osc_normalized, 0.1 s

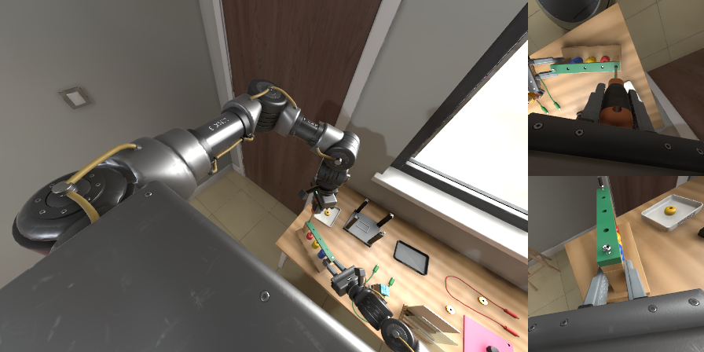R 413 -72 73, 43 77 -47, 87 -49 0, 24. L 494 73 265, 0 -1 -100, 71 70 -1, 32. Base. Camera 111 44 869, 50 36 -78, 59 -81 0

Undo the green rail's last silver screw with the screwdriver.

[0.000, 0.000, 0.000, 0.000, 0.000, 0.000, 0.68, 0.000, 0.000, 0.013, 0.000, 0.001, -0.216, 1.00, 0.000, 0.000, 0.000]
